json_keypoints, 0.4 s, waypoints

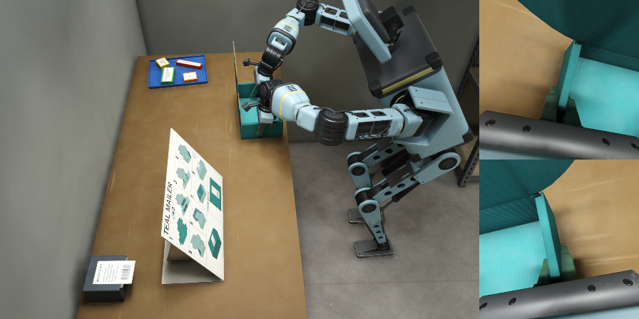R 613 -148 20, 40 2 -92, 5 -100 0, 9. L 597 102 38, 22 1 -98, 5 -100 0, 8. Base. Camera 658 1433 1323, 1 -68 -74, -100 2 -4
{"right": {"points": [565.6, -149.4, 130.3, 612.5, -133.3, 20.1, 613.9, -162.0, 20.3]}, "left": {"points": [571.3, 100.8, 154.9, 598.2, 87.9, 37.8, 596.7, 116.2, 37.8]}, "base": [0.0, 0.0, 0.000]}

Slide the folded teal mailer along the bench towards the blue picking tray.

{"right": {"points": [563.7, -148.4, 121.8, 614.0, -136.2, 13.1, 615.0, -156.2, 13.2]}, "left": {"points": [553.6, 104.9, 120.7, 601.9, 91.6, 10.6, 600.2, 121.0, 10.2]}}
